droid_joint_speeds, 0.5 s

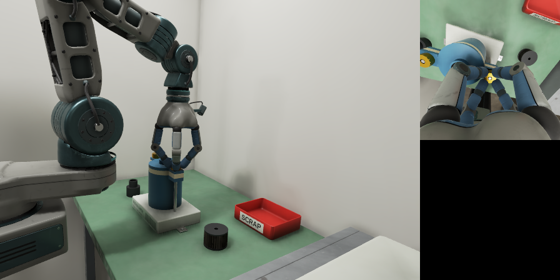R joints 24 -16 -17 138 0 59 125, 431 -99 174, 0 0 -100, -69 -73 0, 17, tips 0 -18 156, 18 0 156, 0 18 156, -18 0 156. Torso joints 580. Base. Camera -60 -621 375, 75 63 -19, 65 -76 5

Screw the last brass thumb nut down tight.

[0.00, 0.00, 0.00, 0.01, -0.01, -0.01, 0.02, 0.83, 0.000, -0.036, 0.013, 0.053, 0.002, 0.025, 0.000, 0.054, 0.025, -0.055, 0.000, 0.026, 0.000, 0.000, 0.000, 0.000]
